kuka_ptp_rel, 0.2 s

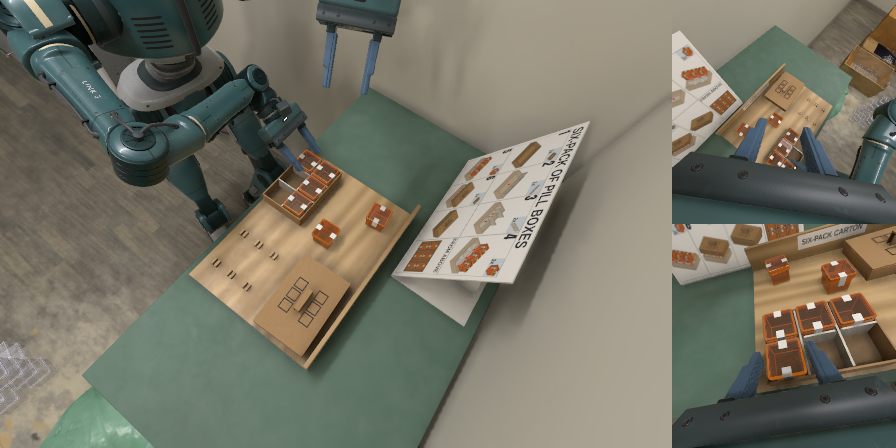R joints 81 5 -106 112 -152 90 105, 429 73 62, 74 12 -66, 17 -99 0, 60. L joints 89 24 -46 87 -98 94 5, 539 54 375, 37 -52 -77, -81 -58 0, 48. Torso joints 383. Camera 807 -271 739, -26 35 -90, 70 71 8

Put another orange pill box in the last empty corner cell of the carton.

R: PTP_REL {A1 1.96, A2 2.11, A3 2.36, A4 1.64, A5 2.61, A6 0.16, A7 -2.11}
L: PTP_REL {A1 0.02, A2 -0.05, A3 -0.02, A4 -0.10, A5 -0.02, A6 -0.01, A7 -0.04}
